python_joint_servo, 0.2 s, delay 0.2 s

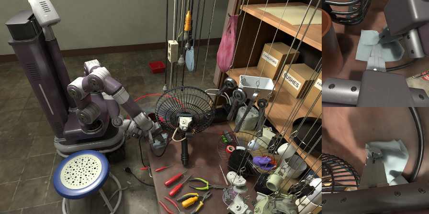R joints 32 -4 50 95 51 23 -172, 445 -350 29, 49 5 -87, -87 -8 -49, 2. L joints -70 40 29 77 66 -47 -34, 402 -308 19, 84 -36 -40, -40 -92 0, 0. Torso joints 84. Camera 280 -1108 915, 16 75 -64, 98 -20 0
right.servo_j([0.556, -0.071, 0.869, 1.659, 0.886, 0.400, -3.000])
right.gripper.move(0.002)
left.servo_j([-1.216, 0.697, 0.508, 1.340, 1.147, -0.815, -0.596])
left.gripper.move(0.000)
torso.move(0.084)

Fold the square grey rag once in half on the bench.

right.servo_j([0.582, 0.009, 0.775, 1.658, 0.778, 0.511, -2.884])
right.gripper.move(0.005)
left.servo_j([-1.215, 0.698, 0.508, 1.340, 1.147, -0.811, -0.596])
